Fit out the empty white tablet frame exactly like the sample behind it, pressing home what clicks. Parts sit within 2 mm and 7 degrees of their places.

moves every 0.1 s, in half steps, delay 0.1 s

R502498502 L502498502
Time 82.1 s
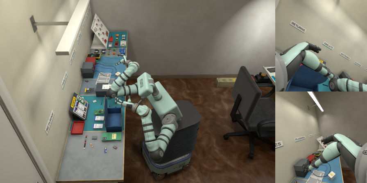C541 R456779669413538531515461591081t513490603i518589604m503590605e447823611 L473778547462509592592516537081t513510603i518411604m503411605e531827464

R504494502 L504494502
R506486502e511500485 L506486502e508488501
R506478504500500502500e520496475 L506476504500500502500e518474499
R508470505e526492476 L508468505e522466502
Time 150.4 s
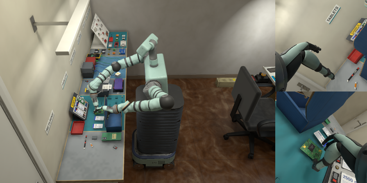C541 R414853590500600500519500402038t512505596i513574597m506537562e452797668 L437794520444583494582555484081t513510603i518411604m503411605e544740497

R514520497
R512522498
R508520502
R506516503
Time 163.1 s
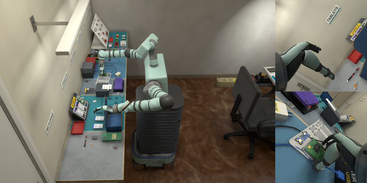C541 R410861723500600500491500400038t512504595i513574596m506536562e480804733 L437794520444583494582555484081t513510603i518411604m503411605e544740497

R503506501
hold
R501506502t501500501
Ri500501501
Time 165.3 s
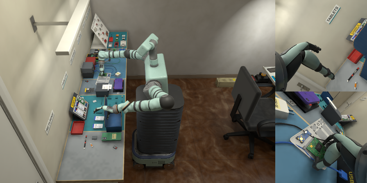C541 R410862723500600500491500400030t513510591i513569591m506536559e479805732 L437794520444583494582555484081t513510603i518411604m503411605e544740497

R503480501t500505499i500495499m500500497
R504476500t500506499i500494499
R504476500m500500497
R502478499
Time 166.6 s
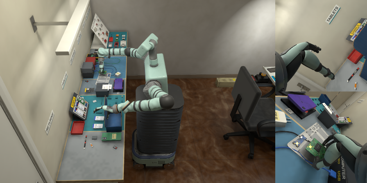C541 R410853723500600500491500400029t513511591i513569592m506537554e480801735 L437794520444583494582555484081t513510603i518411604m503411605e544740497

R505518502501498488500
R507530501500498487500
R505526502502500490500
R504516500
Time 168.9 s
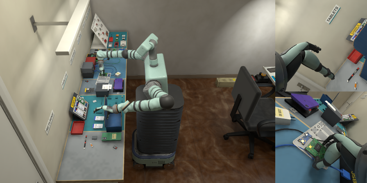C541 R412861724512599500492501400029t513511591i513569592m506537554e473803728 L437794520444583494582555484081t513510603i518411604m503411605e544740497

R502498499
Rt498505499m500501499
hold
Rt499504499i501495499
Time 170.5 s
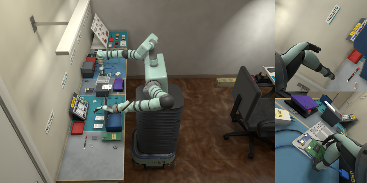C541 R412860724512599500492501400036t513506593i513572595m506537556e473802729 L437794520444583494582555484081t513510603i518411604m503411605e544740497

Rm500500504
hold
Rt500503498i500498497m500500502
Rt500506497i500495497
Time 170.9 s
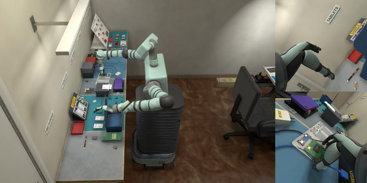C541 R412860724512599500492501400035t513507593i513572594m506537562e473802729 L437794520444583494582555484081t513510603i518411604m503411605e544740497

Ri500495498
Ri500496500
Rt501505500i501495500
Rt500501500i500499500
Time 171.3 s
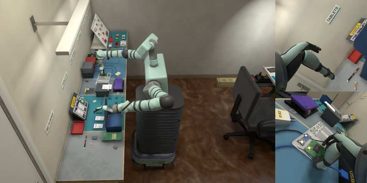C541 R412860724512599500492501400027t513512590i513566592m506537562e473802729 L437794520444583494582555484081t513510603i518411604m503411605e544740497

Rt501504500i501497499m500500498
Ri500498500m499500500
Rt500500499i500498500
Rt500499500m500500501
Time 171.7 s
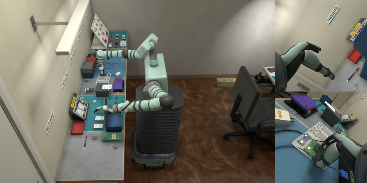C541 R412860724512599500492501400021t513516590i514562591m505537562e473802729 L437794520444583494582555484081t513510603i518411604m503411605e544740497

R503498501501500502500i500499500
R502502499500500513500t500502500i500497499m500500499
R503506496499500523500t500501500i500499500m500499500
R504508500500500516500t500502500i500498500
R503512501499500507500t500501500i500502500m500500501
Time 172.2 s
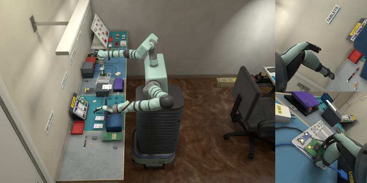C541 R411861723502600500492501400020t513516590i514561591m505536562e479805733 L437794520444583494582555484081t513510603i518411604m503411605e544740497

R502514499
R502516499i499502501
R502520499t500499501
R502526499i499502503
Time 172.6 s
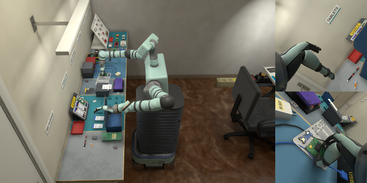C541 R411862724499600500492500400019t513517589i514561589m505537563e479805733 L437794520444582494582555484081t513510603i518411604m503411605e544740497

R503530501
R503532501t500499502
R503534501t500501501i499500502m500500499
Rt500504501i500497502m500500497
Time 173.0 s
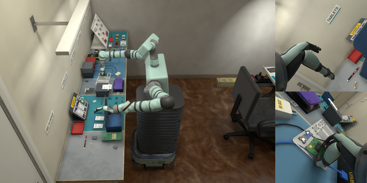C541 R411862723499600501492501400020t513517589i514561589m505537562e479805732 L438794519444582494582555484081t513510603i518411604m503411605e544740496

hold
R503532501i500497502m500500497
R503524501m500500497e496500497
R503512501e497496504
R502502504e502498504
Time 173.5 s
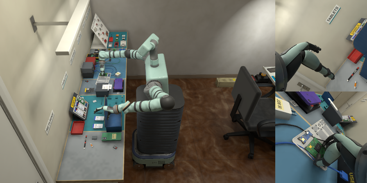C541 R411862723500600501492501400017t513518589i514560589m505537558e479804733 L437794519444583494582555484081t513510603i518411604m503411605e544740496

R502492504m500500497
R504484503t501500501i500500502
R503476501t500497500i499503501m500500505
R500472500m500499506
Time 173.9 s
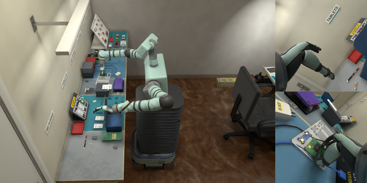C541 R411860724500600500492500400016t514519590i514560591m505536557e480803734 L437794520444583494582555484081t513510603i518411604m503411605e544740497

R496474500t500497500m500500505
R496484500i500501500m500500502
R497492499
hold
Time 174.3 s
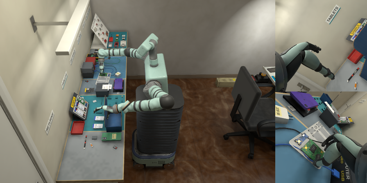C541 R410856724500600500492500400020t514517590i514562591m505536562e479801734 L437794520444583494582555484081t513510603i518411604m503411605e544740497

R502496499
hold
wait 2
R502502499
R506516499
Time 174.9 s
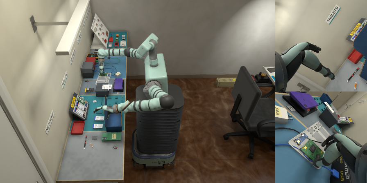C541 R410856724500600500492500400020t514516590i514562591m505536562e478801734 L437794520444583494582555484081t513510603i518411604m503411605e544740497

R511530499
R509528500
R504520500
R504514498
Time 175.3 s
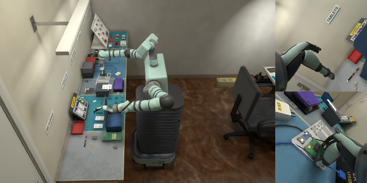C541 R411861724500600500492500400020t514516590i514562591m505536562e479804733 L437794520444583494582555484081t513510603i518411604m503411605e544740497

R504516500
R503520501t500500501i500501502
R503526501
R503530501
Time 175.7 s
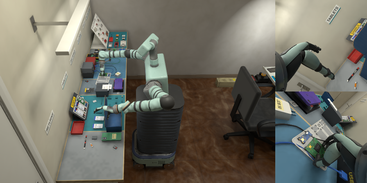C541 R411862723499600500492500400020t514516589i514561589m505536562e478804732 L438794519444582494582555484081t513510603i518411604m503411605e544740496

R504534503
Ri499501504
Rt500500502
hold
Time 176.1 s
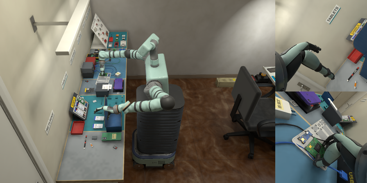C541 R411862723499600500492500400020t514517589i514562589m505536562e478805732 L438794519444582494582555484081t513510603i518411604m503411605e544740496

Ri499501505
Rt500500503
hold
Ri499502506
hold
R502536504t500500503i499503506
R502534504i499504506
R504526503i499504507
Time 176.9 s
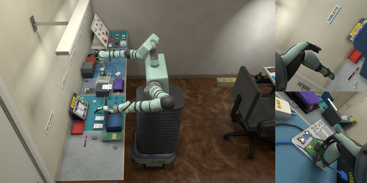C541 R411862723499600500492500400020t514516590i514561590m505536562e478805732 L438794519444582494582555484081t513510603i518411604m503411605e544740496

R504516503t500501504
R502506504i499506506
R502498504
R502492504
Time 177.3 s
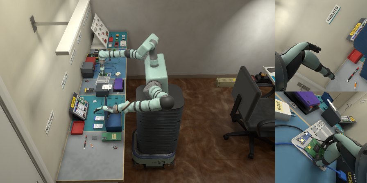C541 R411861723500600500492500400019t514517593i514561594m505536562e479804733 L437794520444583494582555484081t513510603i518411604m503411605e544740497

R503492501t500499499i498507503
Rt500499498i498506502
R504498498500500500500i499504500
R502498499t500500498
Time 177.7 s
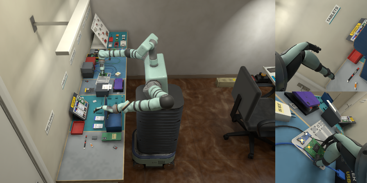C541 R411860724500600500493500400023t514516592i512567597m505536562e479804734 L437794520444583494582555484081t513510603i518411604m503411605e544740497

Ri501498497
R502498499i501496497
Ri501496497
Ri501497498
R502496499i500498498
R500488500
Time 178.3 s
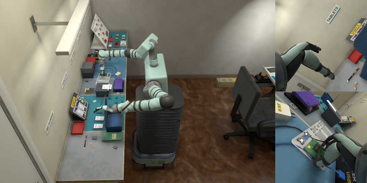C541 R411860723500600500493500400020t514517591i514563592m505536562e479804734 L437794520444583494582555484081t513510603i518411604m503411605e544740497

R496476500
R494476501
R496484502
R500492500
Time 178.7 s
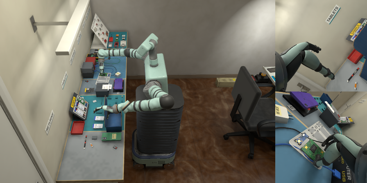C541 R410856724500600500493500400020t514517591i514562591m505536562e478802734 L437794520444583494582555484081t513510603i518411604m503411605e544740497

hold
hold
Ri500499500
R504500500t501504500i501495500
R504502500
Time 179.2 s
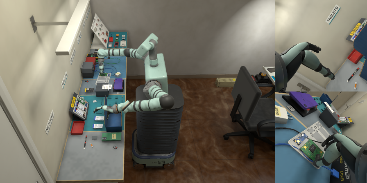C541 R410856724500600500493500400019t514517591i514561591m505536562e478802734 L437794520444583494582555484081t513510603i518411604m503411605e544740497

R504502500t501504500i501495500
R504502500i500495500
R504502500t500502500i500495500
R504502500t500502500i500495500
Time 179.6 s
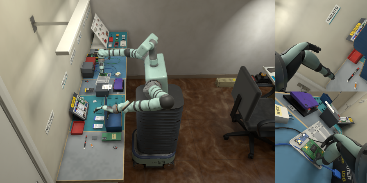C541 R410857724500600500492500400011t515522591i515555591m505536562e479802734 L437794520444583494582555484081t513510603i518411604m503411605e544740497

R504502500t500503500i501495500
R504502500t500503500i501495500
R504502498t500504500i501495500
R504502498t500504500
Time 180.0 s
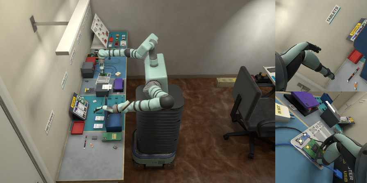C541 R411858724500600500493500400005t515525591i516549592m505536562e479803734 L437794520444583494582555484081t513510603i518411604m503411605e544740497

R504502500i500498500
R504502500t500503500
R504502498t500504500
R502502499t500502500
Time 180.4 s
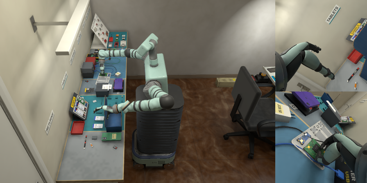C541 R411859724500600500493500400001t515528591i516547592m505536562e479803734 L437794520444583494582555484081t513510603i518411604m503411605e544740497

R502502499t500503498i500496498
R502502499t500502499i499500500
R503502501t500503499i500497499
R503506501t500501501i500501501
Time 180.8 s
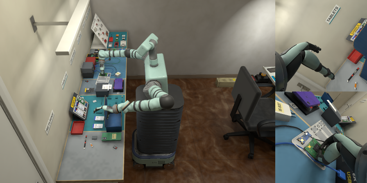C541 R411861724500600500493500400000t515531590i516546591m505536562e479804733 L437794520444583494582555484081t513510603i518411604m503411605e544740497

R502510499
R502512499i500502501
R502518499i499503502
R503522501t500499501
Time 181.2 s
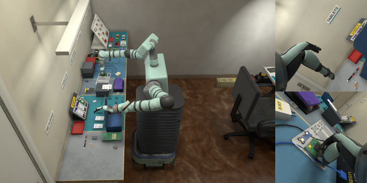C541 R411861723500600500492500400000t515532589i516545590m505536562e478804732 L438794520444582494582555484081t513510603i518411604m503411605e544740497

R503526501
R503530501t500501500i499501501 L497496504
R503530501t501505499i501497500m500501498
Rt501509497i501494498m500500497
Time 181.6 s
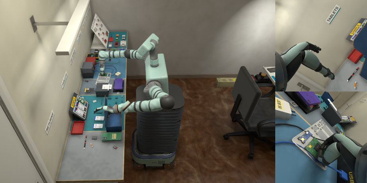C541 R411862723500600500492500400000t515532587i516544588m505536561e478805732 L438794519444582494582555484081t513510603i518411604m503411605e544740496

R504528503t502513494i502490496
R505528504t502513494m500500497
Rt502513495
Ri502490496m500500497
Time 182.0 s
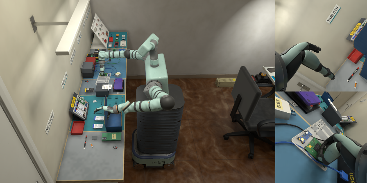C541 R411862723500600499492499400000t515534586i517543587m505537557e478805731 L438794519444582494582555484081t513510603i518411604m503411605e544740497

hold
Rm500500497
R503530505
Rm500500498
R503532505m500501498
R503530505
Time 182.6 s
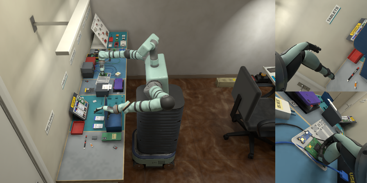C541 R411862723500600499492499400000t515534586i517543587m505537554e477805731 L438794519444582494582555484081t513510603i518411604m503411605e544740497

R505520504
R505510504t502514495i502489496
R505500504t502513494
R505492504t502511494i502490495
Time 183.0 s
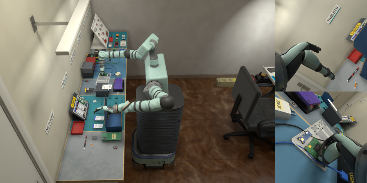C541 R411862723500600499492500400000t515535588i516544588m505538553e479805732 L437794520444583494582555484081t513510603i518411604m503411605e544740497

R502484504t500497502i499503503m500499510
R501476502
R500474500
R499484498m500500502
